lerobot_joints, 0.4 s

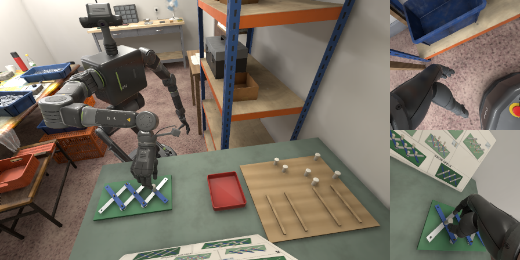R joints 107 45 -110 79 63 -88 103, 598 -399 924, 1 -3 -100, 38 -92 3, 14, tips 15 27 124, 15 68 126, 6 44 74, -10 40 66, -22 39 60. L joints -1 42 -62 47 57 -6 65, 103 400 347, -26 -48 -84, -57 -62 54, 96, tips 15 12 123, 21 -106 124, 4 -106 125, -13 -107 122, -28 -104 102. Torso joints 240. Base. Camera 949 -615 1472, -43 63 -65, 85 52 -6
{"right_j1.pos": 107.4, "right_j2.pos": 44.9, "right_j3.pos": -110.1, "right_j4.pos": 78.6, "right_j5.pos": 62.7, "right_j6.pos": -88.5, "right_j7.pos": 102.6, "right_grip.pos": 15, "right_thumb_x.pos": 14.8, "right_thumb_y.pos": 26.5, "right_thumb_z.pos": 124.4, "right_index_x.pos": 15.1, "right_index_y.pos": 68.0, "right_index_z.pos": 125.6, "right_middle_x.pos": 6.4, "right_middle_y.pos": 43.8, "right_middle_z.pos": 74.2, "right_ring_x.pos": -9.6, "right_ring_y.pos": 40.4, "right_ring_z.pos": 65.6, "right_little_x.pos": -21.7, "right_little_y.pos": 39.0, "right_little_z.pos": 59.6, "left_j1.pos": -1.2, "left_j2.pos": 41.8, "left_j3.pos": -62.0, "left_j4.pos": 47.3, "left_j5.pos": 56.8, "left_j6.pos": -6.5, "left_j7.pos": 64.6, "left_grip.pos": 100, "left_thumb_x.pos": 15.1, "left_thumb_y.pos": 12.0, "left_thumb_z.pos": 123.1, "left_index_x.pos": 21.1, "left_index_y.pos": -105.7, "left_index_z.pos": 124.2, "left_middle_x.pos": 4.0, "left_middle_y.pos": -106.2, "left_middle_z.pos": 125.3, "left_ring_x.pos": -12.5, "left_ring_y.pos": -106.9, "left_ring_z.pos": 121.6, "left_little_x.pos": -28.1, "left_little_y.pos": -104.4, "left_little_z.pos": 102.2, "t1.pos": 239.8, "forward.pos": 0.0, "left.pos": 0.0, "turn_left.pos": 0.0}

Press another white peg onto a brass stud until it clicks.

{"right_j1.pos": 108.0, "right_j2.pos": 47.6, "right_j3.pos": -108.0, "right_j4.pos": 79.3, "right_j5.pos": 62.0, "right_j6.pos": -77.8, "right_j7.pos": 84.8, "right_grip.pos": 15, "right_thumb_x.pos": 14.9, "right_thumb_y.pos": 26.7, "right_thumb_z.pos": 124.4, "right_index_x.pos": 14.7, "right_index_y.pos": 67.5, "right_index_z.pos": 125.6, "right_middle_x.pos": 6.3, "right_middle_y.pos": 43.9, "right_middle_z.pos": 74.5, "right_ring_x.pos": -9.6, "right_ring_y.pos": 40.4, "right_ring_z.pos": 65.5, "right_little_x.pos": -21.4, "right_little_y.pos": 39.0, "right_little_z.pos": 59.0, "left_j1.pos": -1.2, "left_j2.pos": 41.8, "left_j3.pos": -61.9, "left_j4.pos": 47.3, "left_j5.pos": 56.8, "left_j6.pos": -6.5, "left_j7.pos": 64.6, "left_grip.pos": 100, "left_thumb_x.pos": 15.1, "left_thumb_y.pos": 12.0, "left_thumb_z.pos": 123.1, "left_index_x.pos": 21.1, "left_index_y.pos": -105.7, "left_index_z.pos": 124.2, "left_middle_x.pos": 4.0, "left_middle_y.pos": -106.2, "left_middle_z.pos": 125.3, "left_ring_x.pos": -12.5, "left_ring_y.pos": -106.9, "left_ring_z.pos": 121.5, "left_little_x.pos": -28.1, "left_little_y.pos": -104.4, "left_little_z.pos": 102.2, "t1.pos": 239.7, "forward.pos": 0.2, "left.pos": 0.1, "turn_left.pos": 0.0}
